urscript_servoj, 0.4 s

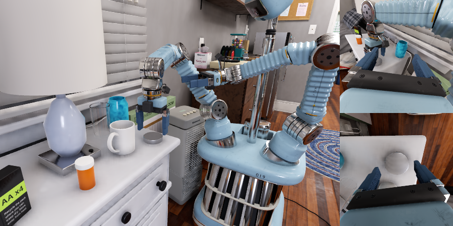R joints 33 20 45 91 -34 81 8, 501 -282 702, 0 0 -100, -17 99 0, 92. L joints -30 23 54 126 56 -56 118, 308 -239 855, 72 -69 -11, -69 -72 0, 94. Torso joints 230. Camera 1058 130 1014, -80 -49 -34, -53 85 2
servoj([0.5696, 0.3448, 0.7843, 1.5842, -0.5907, 1.4178, 0.1473]) # right
rq_move(5) # right
servoj([-0.5162, 0.4069, 0.9445, 2.1914, 0.9815, -0.9859, 2.0553]) # left
rq_move(0) # left
set_torso([0.230])

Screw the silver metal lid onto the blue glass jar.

servoj([0.5817, 0.3590, 0.7631, 1.6524, -0.6079, 1.3370, 0.1643]) # right
